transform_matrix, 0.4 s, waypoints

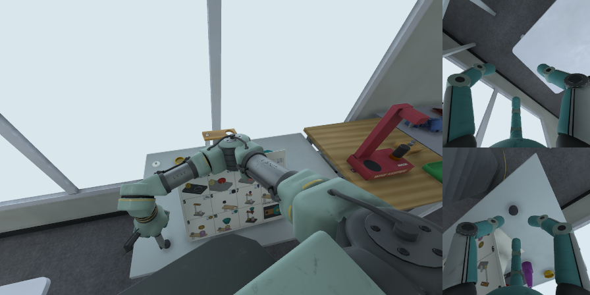R 389 41 78, 2 4 -100, 99 12 3, 48, tips 0 -32 146, 27 16 147, -27 16 147. L 492 502 277, 1 -1 -100, -84 55 -1, 81, tips 0 48 146, 42 -24 147, -42 -25 147. Base. Head -29 44. Camera 98 -37 687, 63 -36 -69, -49 -87 0
right matrix: -0.118 0.993 0.022 0.389 0.992 0.117 0.043 0.041 0.041 0.027 -0.999 0.078; gripper: 0.048; thumb: 0.000 -0.032 0.146; index: 0.027 0.016 0.147; middle: -0.027 0.016 0.147
left matrix: -0.550 -0.835 0.011 0.492 -0.835 0.550 -0.006 0.502 -0.001 -0.012 -1.000 0.277; gripper: 0.081; thumb: 0.000 0.048 0.146; index: 0.042 -0.024 0.147; middle: -0.042 -0.025 0.147
base: 0.000 0.000 0.000
head: -0.512 0.762

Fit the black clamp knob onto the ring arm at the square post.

right matrix: -0.151 0.989 0.001 0.387 0.989 0.151 -0.002 0.045 -0.002 0.000 -1.000 -0.001
left matrix: -0.550 -0.835 0.011 0.492 -0.835 0.550 -0.005 0.502 -0.001 -0.012 -1.000 0.277; gripper: 0.082; thumb: 0.000 0.049 0.146; middle: -0.043 -0.025 0.147
head: -0.509 0.762
